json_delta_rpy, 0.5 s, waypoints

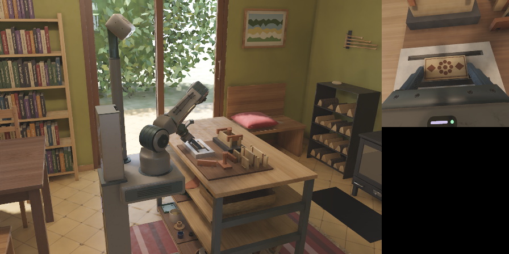R 433 434 58, 70 1 -72, 2 -100 0, 97. Base. Camera -319 -1431 863, 34 88 -32, 94 -35 1

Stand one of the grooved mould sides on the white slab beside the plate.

{"arm": {"position": {"x": 0.6, "y": -1.1, "z": 10.6}, "rotation": {"roll": 0.0, "pitch": -0.2, "yaw": -0.5}, "grip": 1.00}}
